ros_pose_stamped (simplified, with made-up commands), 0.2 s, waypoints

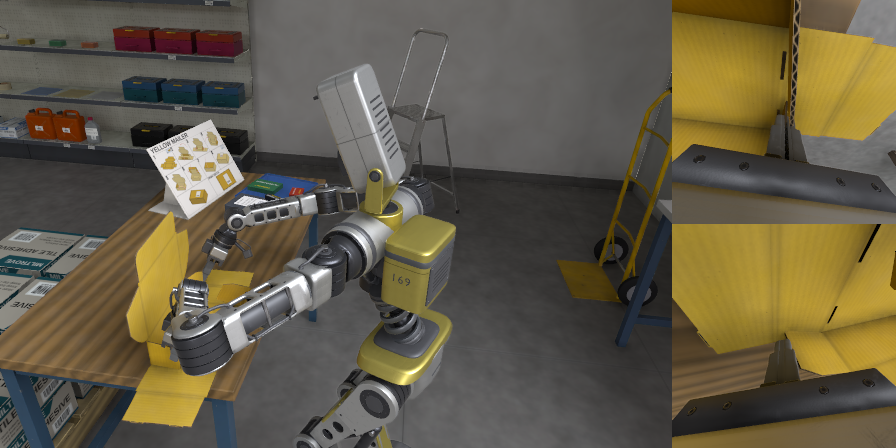R 579 88 843, 27 47 -84, -67 72 18, 0. L 379 370 851, 31 11 -95, -37 93 -1, 2. Base. Camera -433 944 1723, 47 -74 -48, -84 -54 3
right_pose: {position: {x: 0.5786, y: 0.0879, z: 0.8434}, orientation: {x: -0.331, y: 0.900, z: 0.181, w: 0.217}}
right_gripper: {position: 0.0000}
left_pose: {position: {x: 0.3792, y: 0.3697, z: 0.8514}, orientation: {x: -0.186, y: 0.968, z: 0.024, w: 0.164}}
left_gripper: {position: 0.0018}
base: {forward: 0.0000, left: 0.0000, turn_left: 0.000}

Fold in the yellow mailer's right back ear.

right_pose: {position: {x: 0.5319, y: 0.1003, z: 0.8487}, orientation: {x: -0.334, y: 0.906, z: 0.151, w: 0.211}}
left_pose: {position: {x: 0.3789, y: 0.3696, z: 0.8375}, orientation: {x: -0.176, y: 0.971, z: 0.028, w: 0.158}}
left_gripper: {position: 0.0000}
base: {forward: -0.0001, left: 0.0000, turn_left: 0.000}
